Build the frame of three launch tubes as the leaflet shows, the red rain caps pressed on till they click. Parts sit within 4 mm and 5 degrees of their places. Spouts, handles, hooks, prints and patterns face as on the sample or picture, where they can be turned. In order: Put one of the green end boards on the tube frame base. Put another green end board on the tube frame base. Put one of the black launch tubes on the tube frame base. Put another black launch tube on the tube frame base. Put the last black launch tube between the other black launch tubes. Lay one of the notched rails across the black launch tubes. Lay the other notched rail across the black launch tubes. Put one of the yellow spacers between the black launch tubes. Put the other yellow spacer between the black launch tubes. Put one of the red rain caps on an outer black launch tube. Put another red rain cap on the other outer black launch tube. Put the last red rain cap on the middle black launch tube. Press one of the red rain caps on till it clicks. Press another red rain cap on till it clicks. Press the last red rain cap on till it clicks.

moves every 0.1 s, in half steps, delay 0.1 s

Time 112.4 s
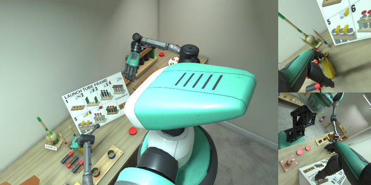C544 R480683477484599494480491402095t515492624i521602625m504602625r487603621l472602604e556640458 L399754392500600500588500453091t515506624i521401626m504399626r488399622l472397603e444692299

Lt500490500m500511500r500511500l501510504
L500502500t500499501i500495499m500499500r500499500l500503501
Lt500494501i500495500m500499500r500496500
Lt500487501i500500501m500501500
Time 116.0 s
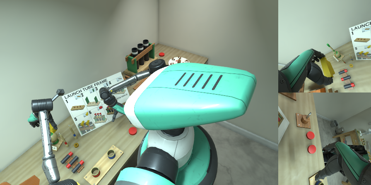C544 R458728422487595472598517513095t515492624i521602625m504602625r487603621l472602604e517659455 L379677382503600498589496454078t515497625i521402627m504404625r488407622l472407608e426662298

R473522453505462509500
R473522453505460509500 Lt499488500m501508500r500501500
R473518453505460507500
R473516451505462507500
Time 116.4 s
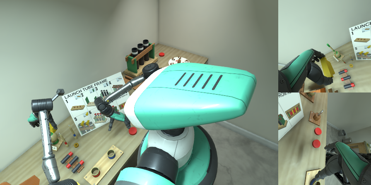C544 R452733413490596472589521540095t515492624i521602625m504602625r487603621l472602604e508662451 L379677382503600498589496454078t515497625i521402627m504404625r488407622l472407608e426662298

R471516452505462507500
R471516452505462507500
R471514452507462507500
R469512450507462509500
